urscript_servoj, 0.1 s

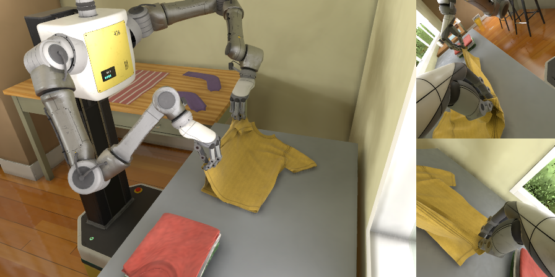R joints 27 24 -25 124 15 -103 39, 597 -187 123, 1 0 -100, 100 6 1, 0, tips 18 45 133, 25 60 136, 7 59 135, -11 53 131. L joints 86 64 -98 113 116 -34 -42, 567 151 111, 0 0 -100, 0 100 0, 0, tips 18 -45 133, 25 -60 135, 7 -60 135, -11 -55 132. Torso joints 702. Base. Camera 969 -893 700, -39 76 -53, 90 43 -5
servoj([0.4710, 0.4256, -0.4353, 2.1647, 0.2704, -1.7899, 0.6723]) # right
rq_move(255) # right
set_thumb([0.018, 0.045, 0.133]) # right
set_index([0.025, 0.060, 0.136]) # right
set_middle([0.007, 0.059, 0.135]) # right
set_ring([-0.011, 0.053, 0.131]) # right
servoj([1.4979, 1.1096, -1.7044, 1.9792, 2.0292, -0.5874, -0.7355]) # left
rq_move(255) # left
set_thumb([0.018, -0.045, 0.133]) # left
set_index([0.025, -0.060, 0.135]) # left
set_middle([0.007, -0.060, 0.135]) # left
set_ring([-0.011, -0.055, 0.132]) # left
set_torso([0.702])
set_base([0.000, 0.000, 0.0000])

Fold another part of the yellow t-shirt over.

servoj([0.4333, 0.4277, -0.4431, 2.2257, 0.2553, -1.8182, 0.6811]) # right
set_thumb([0.019, 0.056, 0.129]) # right
set_index([0.023, 0.051, 0.132]) # right
set_middle([0.006, 0.055, 0.134]) # right
set_ring([-0.011, 0.054, 0.131]) # right
servoj([1.5245, 1.1301, -1.7679, 2.0583, 1.9744, -0.5242, -0.6769]) # left
set_thumb([0.018, -0.054, 0.130]) # left
set_index([0.024, -0.053, 0.132]) # left
set_middle([0.006, -0.056, 0.133]) # left
set_torso([0.699])
